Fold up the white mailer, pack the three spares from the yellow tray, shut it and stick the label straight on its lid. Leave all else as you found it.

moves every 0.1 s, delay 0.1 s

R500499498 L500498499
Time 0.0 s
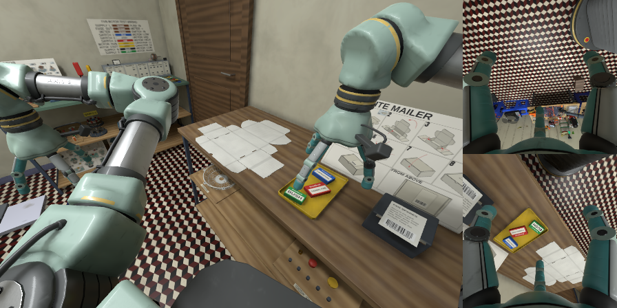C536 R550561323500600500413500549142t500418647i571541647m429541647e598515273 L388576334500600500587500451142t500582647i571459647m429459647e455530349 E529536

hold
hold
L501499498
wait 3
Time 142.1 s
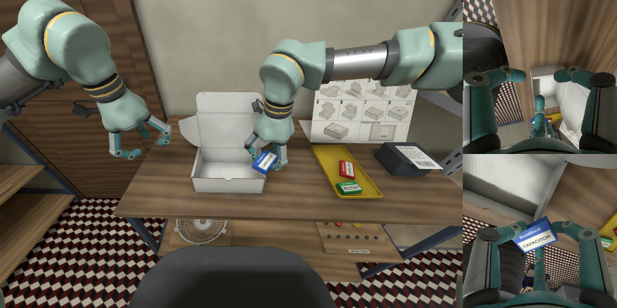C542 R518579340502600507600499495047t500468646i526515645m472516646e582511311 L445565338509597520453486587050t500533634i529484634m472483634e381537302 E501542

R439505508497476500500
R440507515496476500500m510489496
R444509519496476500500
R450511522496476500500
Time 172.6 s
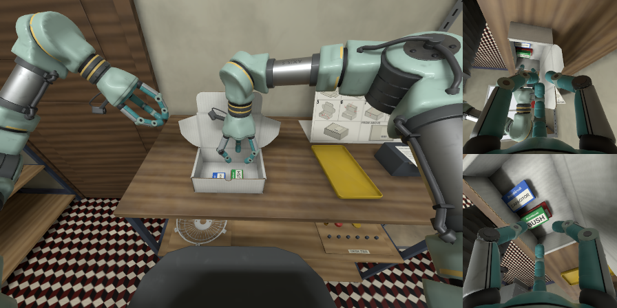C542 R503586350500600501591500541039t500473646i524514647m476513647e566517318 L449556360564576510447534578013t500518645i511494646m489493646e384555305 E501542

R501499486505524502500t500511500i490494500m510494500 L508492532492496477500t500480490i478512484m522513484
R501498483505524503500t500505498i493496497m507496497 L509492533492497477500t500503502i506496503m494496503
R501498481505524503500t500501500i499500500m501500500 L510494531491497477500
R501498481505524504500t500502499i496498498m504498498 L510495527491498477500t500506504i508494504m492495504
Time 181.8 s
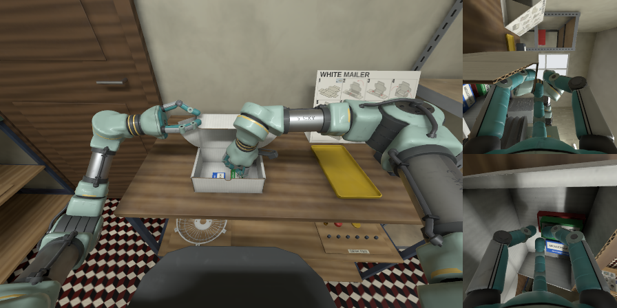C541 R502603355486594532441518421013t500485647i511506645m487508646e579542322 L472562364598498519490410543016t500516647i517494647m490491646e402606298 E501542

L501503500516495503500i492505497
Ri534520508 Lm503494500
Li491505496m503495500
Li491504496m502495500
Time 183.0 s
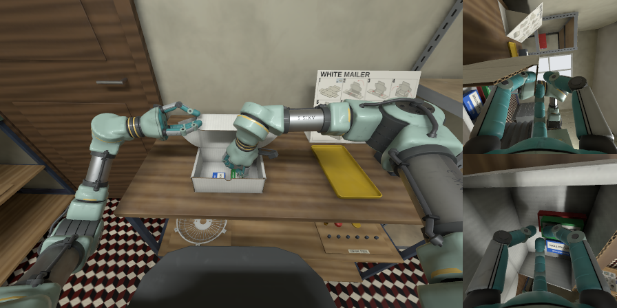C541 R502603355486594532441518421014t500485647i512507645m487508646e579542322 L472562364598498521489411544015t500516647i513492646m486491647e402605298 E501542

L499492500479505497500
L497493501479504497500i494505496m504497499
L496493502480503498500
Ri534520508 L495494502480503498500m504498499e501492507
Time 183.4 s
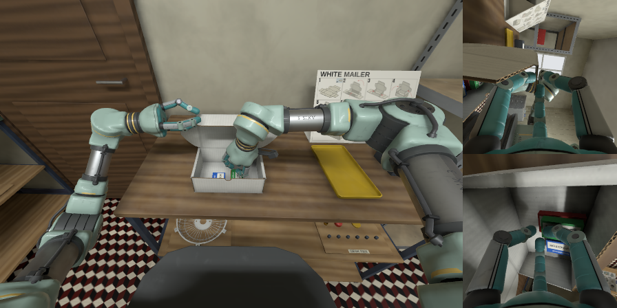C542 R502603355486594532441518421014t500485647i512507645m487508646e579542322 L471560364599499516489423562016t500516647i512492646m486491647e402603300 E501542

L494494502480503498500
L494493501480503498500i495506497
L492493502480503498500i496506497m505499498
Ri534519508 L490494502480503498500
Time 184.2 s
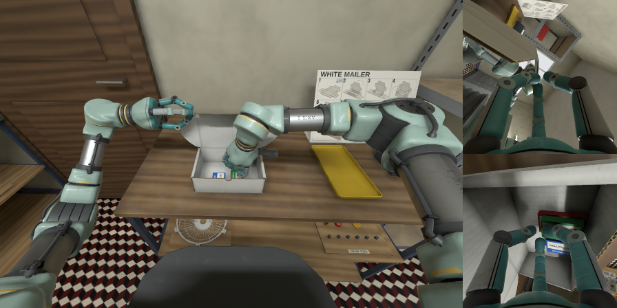C541 R502603355486594532441518421014t500485647i512507645m487508646e579541322 L466556366600500509492462592011t500516647i509497644m490490646e399595304 E501542

L490495503484502499500i503497502
L494497501490501500500m498501500
Ri533519508 L498498500
hold
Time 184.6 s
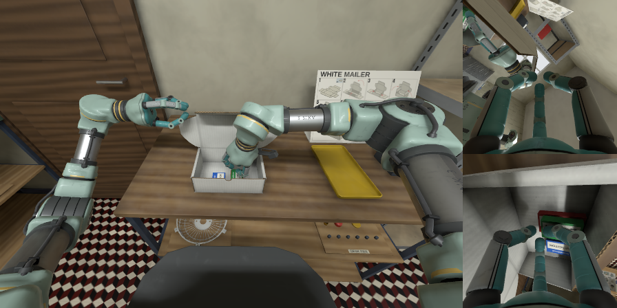C541 R502603355486594532441518421014t500485647i512507645m487508646e579541322 L462555367600501507494478597014t500516647i513493646m487492646e398593304 E501542

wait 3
Ri532519508 L501499500
hold
L501500500
hold
hold
L501499500
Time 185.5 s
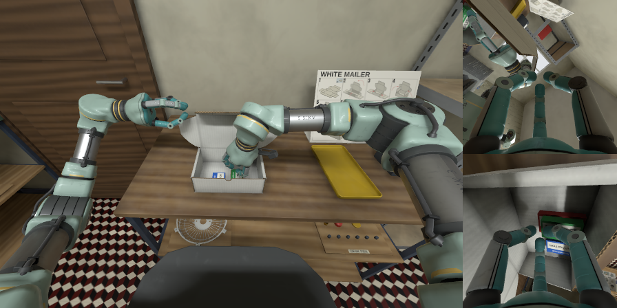C541 R502603355486594532441518421014t500485647i512507645m487508646e579541322 L462555367600501507494479598015t500516647i513493647m487492646e398593304 E501542

hold
L500499499500500501500t500504500i504497500m496498500
L495499498499500507500t500512500i511493500m489494500
L489499497499499515500t500520500i518489500m482490500
L482499497498498521500t500521500i519489500m481489500
Ri531518508 L477500497498497523500
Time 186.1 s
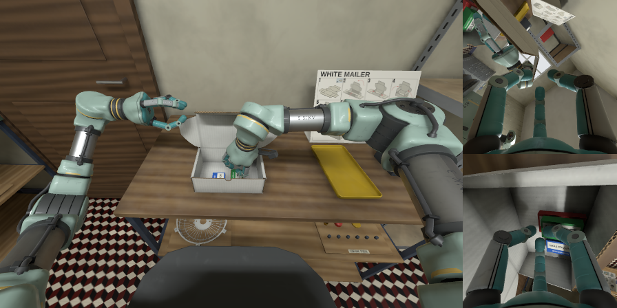C542 R502603355486594532441518421014t500485647i512507645m487508646e579541322 L460556367599511507495479598044t500531647i526485647m474485646e393587304 E501542

L473505499497497524500m493496500
L471510500496497523500
L472516501495497523500
L475522502495497523500
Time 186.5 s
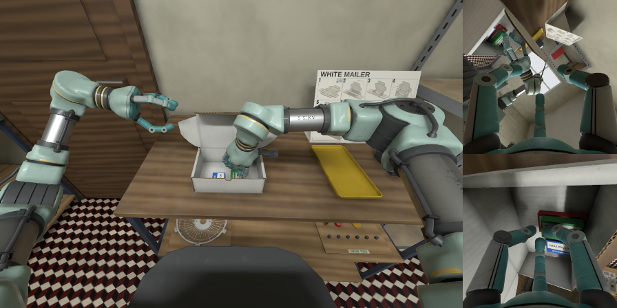C541 R503603355486594532441518421014t500485647i512507645m487508646e579542322 L451559367593536509497482598066t500541647i535480647m465480646e385575303 E501542

L482529501495496524500
L488535499496496524500e495488499
L491539497496496524500
L494539496496496522500
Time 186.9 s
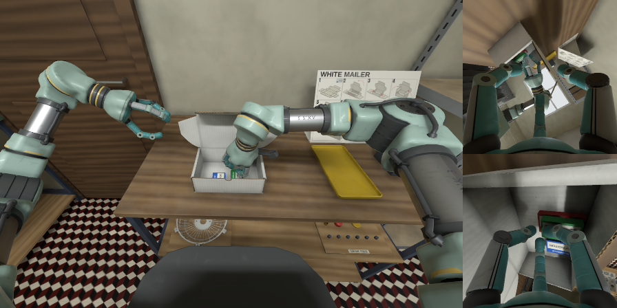C541 R503603355486594532441518421014t500485647i512507645m487508646e579542322 L444570367579560510497486599066t500541647i536479646m465480646e382570302 E501542

L496528497497497516500
Ri530518508
hold
L501500499
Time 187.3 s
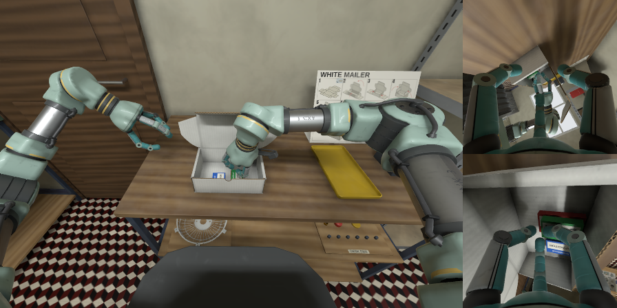C541 R503603355486594532441518421014t500485647i512507645m487508646e579542322 L442579366568572510496489599066t500541647i536479646m465480646e382569301 E501542

L501499499
hold
L509499499
L522499498
L535499497
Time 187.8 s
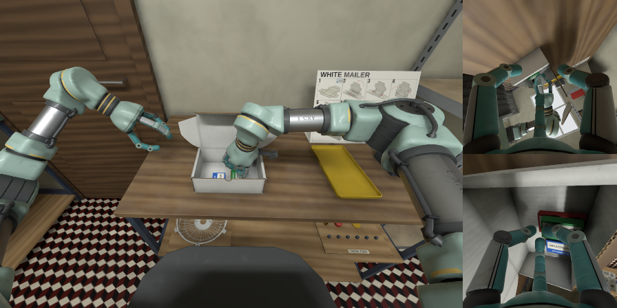C541 R503603355486594532441518421014t500485647i512507645m487508646e579542322 L443579366568573511496489599066t500541647i536479646m465480646e382569302 E501542

L542499497501500501500
L538499492500498500500
L526498484498497500500
Ri530517508 L515498476496495499500
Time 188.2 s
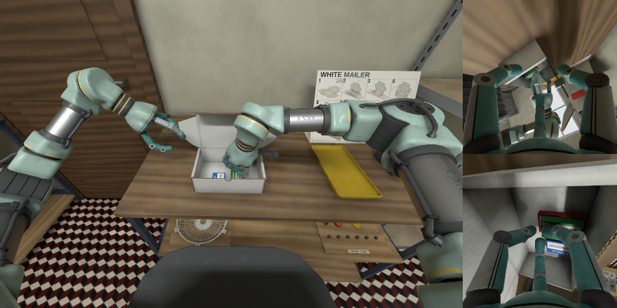C542 R503603355486594532441518421014t500485647i512507645m487508646e579542322 L455579364567573511496489599066t500541647i536479646m465480646e386572305 E501542

L509497473495493499500
L512497472493491498500
L518496472492489498500t500498499
L525496473491487497500t500497499e507515501
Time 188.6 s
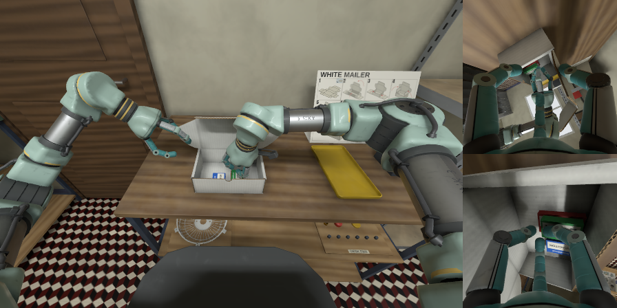C541 R503603355486594531441518421014t500485647i512507645m487508646e579542322 L458579357567573513488494599068t500544647i536479646m465480646e385574303 E501542

Ri529517508 L532495477491485497500t500495499e514517506
L535496482492485496500e518516509
L536496489493486496500t500495500
L534496495495488496500t500495500
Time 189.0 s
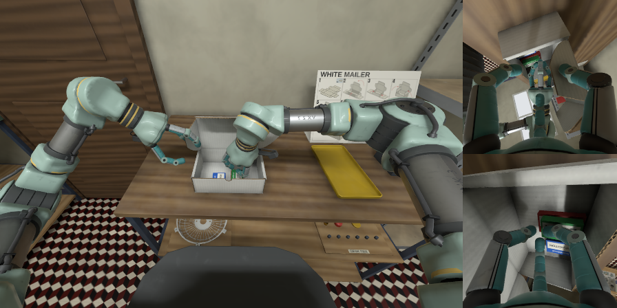C541 R503603355486594531441518421014t500485647i512507645m487508646e579542322 L468578349567572517470505595067t500543647i536479646m465480646e389580304 E501542

L531497499496490497500t500495500
Ri528517508 L525498501498492498500
Ri528517509
L507499501500498499500
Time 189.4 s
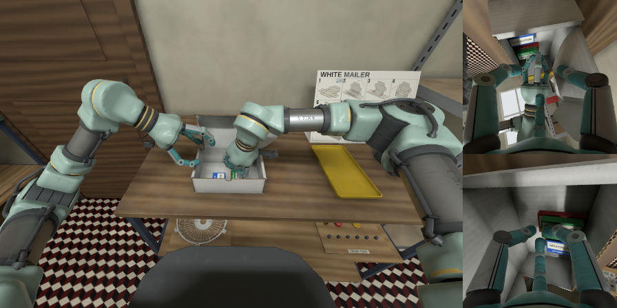C541 R503603355486594531441518421014t500485647i512507645m487508646e579542322 L477577349567571521460510591065t500539647i536479646m465480646e394581307 E501542

hold
Lt500500499
hold
Ri529517508
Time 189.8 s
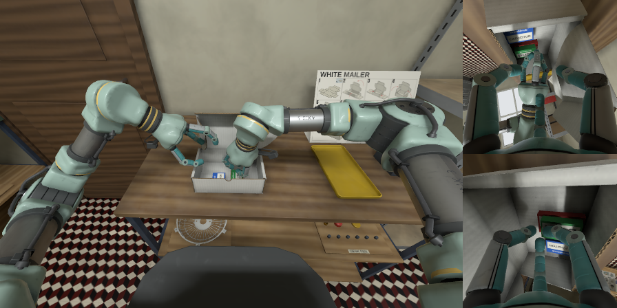C541 R503603355486594531441518421013t500485647i512507645m487508646e579542322 L478577349567570523458511590065t500539646i536479646m465480646e395582308 E501542

Lt500501500
Ri530517508 L502499497
L503500490500501500500t500501501
L501500483500502501500t500501501
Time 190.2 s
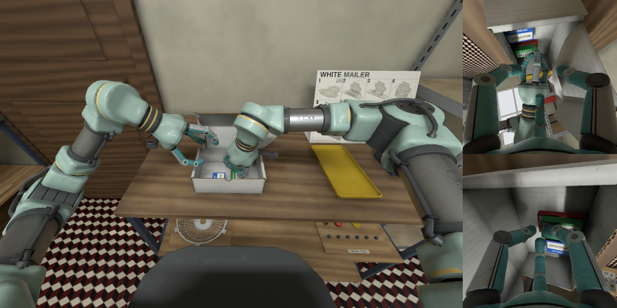C541 R503603355486594531441518421013t500485647i512507645m487508646e579542322 L478577348567570523459511590066t500540646i536479646m465480646e395582308 E501542

L495500478501504502500
R502505496i530518508 L484500477502506502500
R503497494 L473500480502509502500
R503483489i531518508 L474501483501507505500
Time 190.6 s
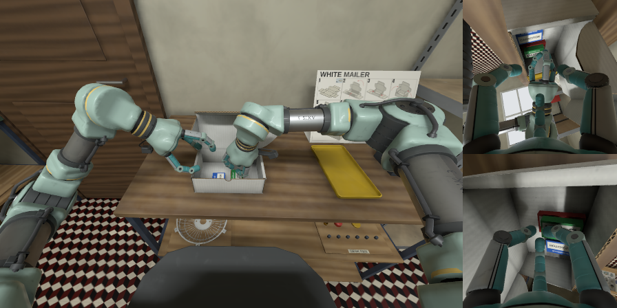C542 R503602354486594531441518421015t500485647i513508647m487508646e579541322 L474577341567571520464508593066t500541647i536479646m465480646e389582304 E501542

R505468483 L488502484500501511500
R506457480i523513504 L506504486500496516500
R506448480i502501500 L520505489500493518500
R506455483i481489496 L521504492500493516500
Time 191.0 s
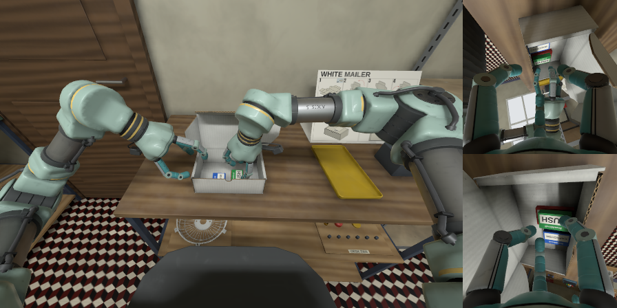C542 R504591349487594531441518421035t500485647i540523654m487508646e581533319 L473579337556580521462503592066t500541647i536479646m465480646e389576306 E501542

R503471488i476486494 L514502495
Ri480488494
R500495497
hold
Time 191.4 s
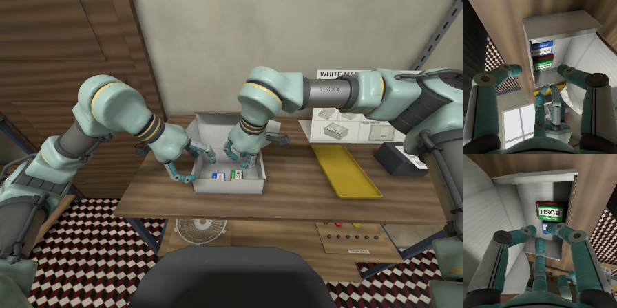C542 R505584346487594531441517421016t500485647i515509647m487508646e582528318 L475580336548585523458499591066t500541647i536479646m465480646e392571310 E501542

hold
hold
hold
R517498502502495504500t500492499i507504499m493504500 L505501501501498503500t500491500i493504500m507504500
R534497504503490508500t500484499i514508499m486508500 L509503504501497506500t500488500i490506500m510506500
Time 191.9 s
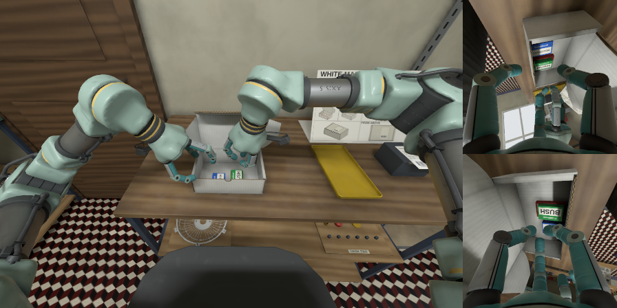C542 R505583346486594531442517420018t500483647i515508647m486508646e583529317 L476580336547585523458499591063t500539647i535480647m466480646e393571310 E501542

R548496505503485512500t500477500i520512500m480512500 L514503505501496509500t500487500i490506500m510506500
R553495505503483513500t500482500i517510500m483510500 L515503506501495510500t500487500i490506500m510506500
R553495505503483513500i510506500 L513504508501495510500t500487500i490506500m510506500
R551495505503483513500e559526459 L509504510501495509500t500494500i490506500m510506500
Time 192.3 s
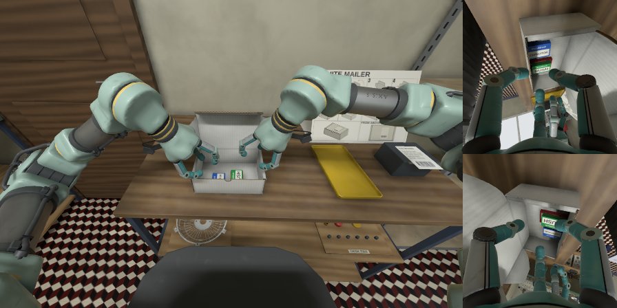C542 R521582348468590530455513412063t500460646i534520646m466520646e605537307 L479582338537589526454494588032t500521647i522487647m478488647e398566315 E501542

R550495505503483513500e552524458 L507504511501495509500t500494500i495503500m505502500
R550495507504482513500e544521459 L507504512500495509500i495503500m505502500
R549495511504482513500 L508505511500495509500t500496498i496502498m504502498
R546495518504482513500 L508506511501494509500t500491495i488507494m512507494
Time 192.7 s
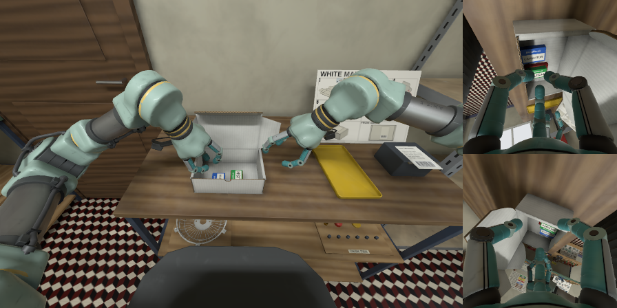C542 R537580350449583524472511405066t500459646i535520646m464521646e621544293 L482584343526592528450488586017t500515647i515492646m485491646e404560319 E501542

R540495531503483513500 L509506511501494509500t500501500i498501500m501501500e519483510
R533495539503484512500 L507506510501495508500t500503502e517483508
R521497532502488509500 L505504507501496506500
R510497518 L502501503501498503500t500501501
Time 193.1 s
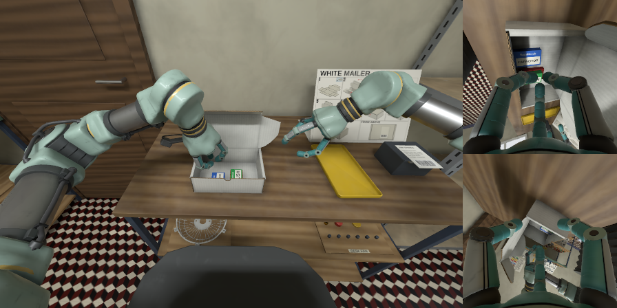C542 R548579361435574516488511401066t500459646i535520646m464521646e622548292 L484586346516594530446483582014t500515647i512493646m487493646e409555321 E501542

hold
hold
hold
hold
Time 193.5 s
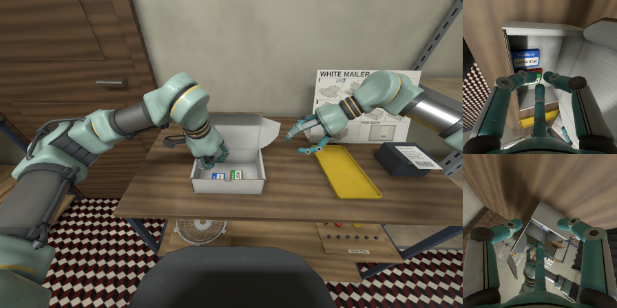C542 R549579362433573515490511401066t500459646i535520646m464521646e622549293 L484587346514594531445482582014t500515647i513493646m487492646e410555322 E501542

hold
hold
R497498500 L497499499
hold
hold
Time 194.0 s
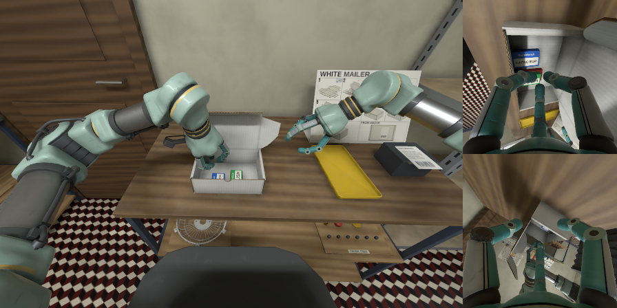C542 R549579363433573515490511401066t500459646i535520646m464521646e622549293 L484587346514594531446482582014t500515647i513493646m487492646e410555322 E501542

R498499499 L498498499
hold
hold
L501518506e498510499
R499499498501499499500 L503536512e498521498
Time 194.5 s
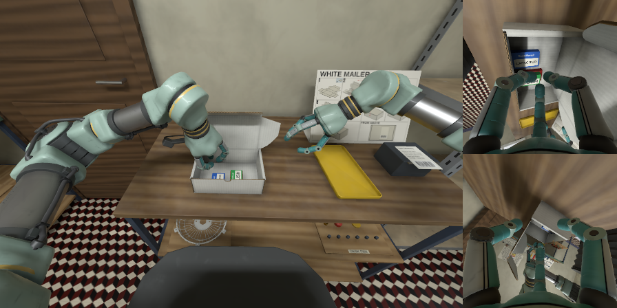C542 R549579363433573515490511401066t500459646i535520646m464521646e622549293 L484588347514594531446482582014t500515647i513493646m487492646e410555321 E501542

L504548515e501528498
L504545515500500499500e503528498
L503536511e501520498
R497498499 L502526508e501510499
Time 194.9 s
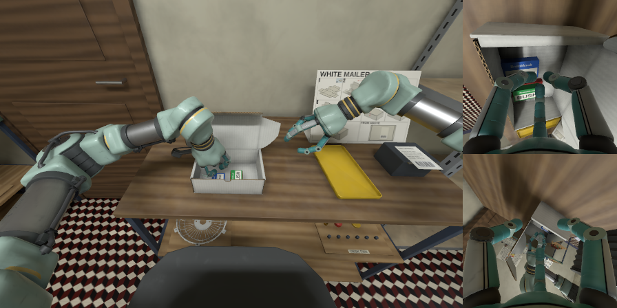C542 R549580363434573515491512401066t500459646i535520646m464521646e622549293 L486603352515594530446482582014t500515647i513493646m487492646e410563321 E501542

R485497499 L501518504
R471498499 L500513502
R460498499 L499509500
R458499498499500500500 Li504497503
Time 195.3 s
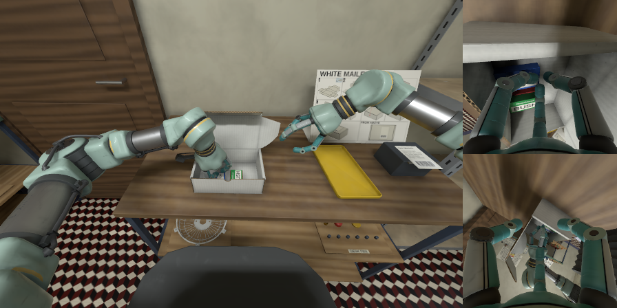C541 R542579363434573515491512401066t500459646i535520646m464521646e619549296 L486607354515594531446482582011t500515647i508495643m487492646e410564321 E501542

R468499490498502501500 Li507496504
R480498482497504501500 Li509495505
R488497475495506501500 Li510495506
R489496472494507502500 Li511495506m500500501
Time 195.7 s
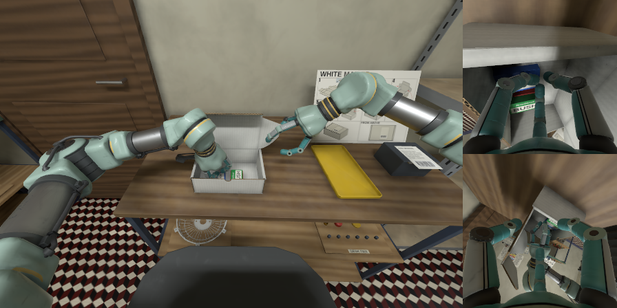C542 R533579359434573515488509401067t500458646i535520646m464521646e618549298 L486607354515594531445482582010t500515647i507495643m487493646e410565321 E501542

R484496472493510502500 Li513494507
R478496473492512503500 Li514493507
R470496475491514503500t500504500 L499505499i515492507
R465495480491516504500
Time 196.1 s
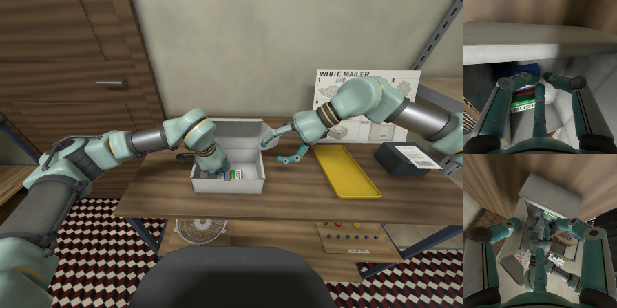C542 R529578351434573517476501403068t500456647i535520646m464521646e619549296 L486607354515594531445482582011t500515647i508495644m487493647e409564321 E501542

R463495487493515504500t500505500 Li517491508
R465496493495514504500t500506499 Li518490508
R467497498496511504500 Li519490508
R471498502497509504500t500505499 Li520489509
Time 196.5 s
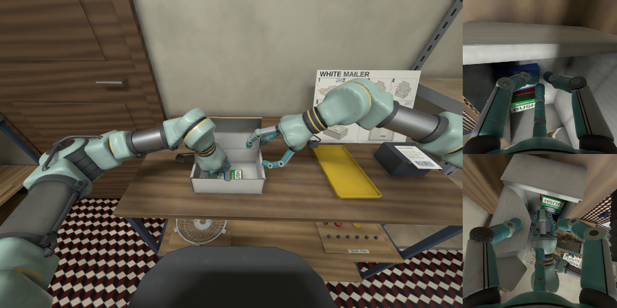C541 R517577348434571524459492409066t500459646i535520646m464521646e615548300 L486607354515594531445482582011t500515647i509495644m487493647e409564321 E501542

R479498503 Li521488509
R488498502499503501500t500502500 Li522488509
hold
Rt500500501 Li523487509
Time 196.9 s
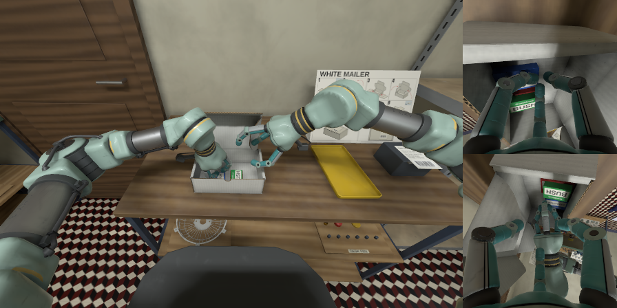C541 R512577348434571526454489412064t500462646i535520646m464521646e612548303 L486607354515594531445482582012t500515647i509494645m487493647e410564321 E501542

Li524487509
Rt500499500 Li525486509
R498500496t500498500 Li526486508
R497500490 Li527485508
R499500483501498499500t500498500
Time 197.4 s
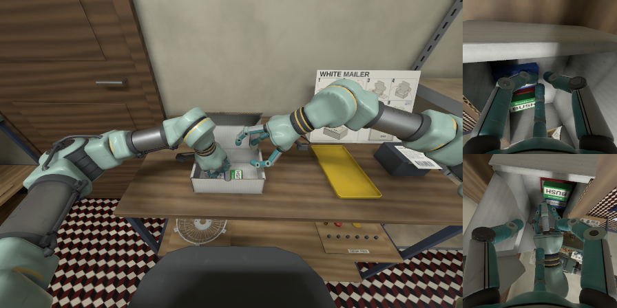C541 R511577347434571526454489412065t500460647i535520646m464521646e612548303 L486606354516594531445482582012t500515647i510494645m487493647e410564321 E501542

R505499478501496499500 Li528485508
R515499477502494498500t500499500 L498503497i529485508
R526500478502491498500 L498494495i529484508
R527500483502492498500 L497481491i530484508
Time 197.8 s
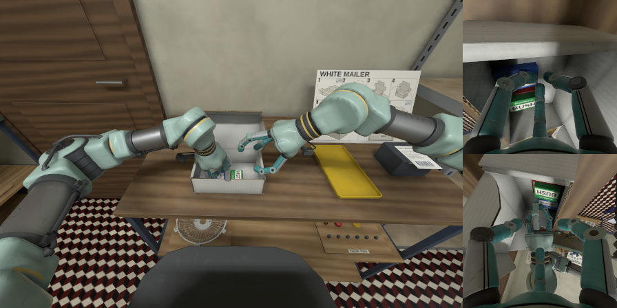C542 R516577340434571523459492409066t500459647i535520646m464521646e617548298 L486606354516594531445482582015t500515647i513492647m487493647e410564321 E501542

R519499489 L495466485
R508499494501497499500 L494455481i519490503
L493447480i505497500
L494455483i483509496
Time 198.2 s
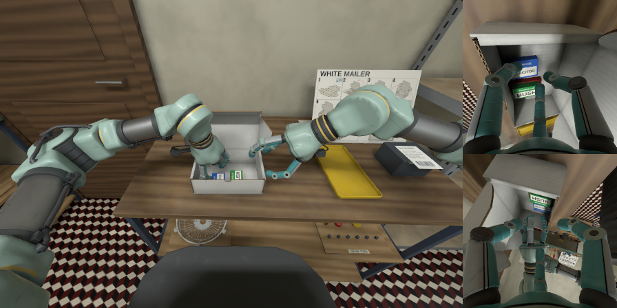C542 R520577337433572521464493407066t500459647i535520646m464521646e621548294 L485593349515594531445482582034t500515647i538479653m487493647e408555321 E501542

L496471488i477512495
Li480511495
Li489506496
hold
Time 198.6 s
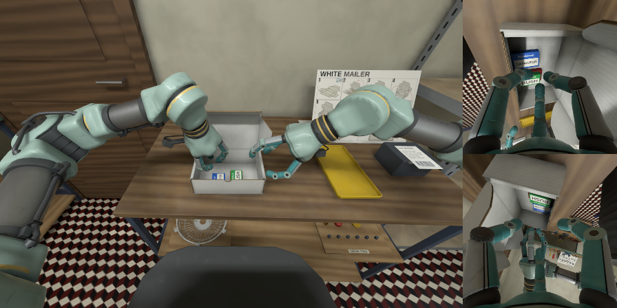C542 R520577337433572521464493407066t500459647i535520646m464521646e621548294 L484586346515594531445482582018t500515647i517490648m487493647e408550321 E501542

hold
R510493495497497502500t500496500i504502500m496502500 L494482492497504496500t500504500i502499500m497498500
R520488492495494504500t500494500i505503500m495503500 L489465485494508492500t500512500i510494500m489494500
R527483495493492505500i505503500 L484449476493511489500t500520500i517490500m483490500
